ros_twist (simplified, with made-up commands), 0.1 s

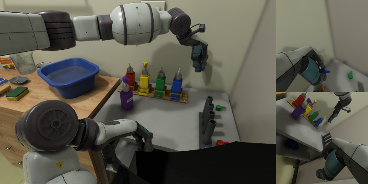R 377 -19 911, 0 -39 -92, 95 -29 12, 50, tips 22 23 154, 30 93 155, 6 93 154. L 902 -103 981, -8 -25 -97, -95 32 -1, 14, tips 21 -38 153, 30 -75 154, 6 -69 154. Base. Camera 163 -145 1306, 74 37 -57, 44 -90 -2

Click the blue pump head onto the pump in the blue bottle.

right_twist: {linear: {x: 0.000, y: 0.000, z: 0.000}, angular: {x: 0.00, y: 0.00, z: 0.00}}
right_gripper: {position: 0.050}
right_thumb: {thumb_x: 0.000, thumb_y: 0.000, thumb_z: 0.000}
right_index: {index_x: 0.000, index_y: 0.000, index_z: 0.000}
right_middle: {middle_x: 0.000, middle_y: 0.000, middle_z: 0.000}
left_twist: {linear: {x: -0.033, y: 0.070, z: 0.049}, angular: {x: -0.02, y: -0.06, z: -0.66}}
left_gripper: {position: 0.001}
left_thumb: {thumb_x: 0.000, thumb_y: 0.000, thumb_z: 0.000}
left_index: {index_x: 0.000, index_y: 0.000, index_z: 0.000}
left_middle: {middle_x: 0.000, middle_y: 0.000, middle_z: 0.000}
cmd_vel: {linear: {x: 0.000, y: 0.000}, angular: {z: 0.00}}
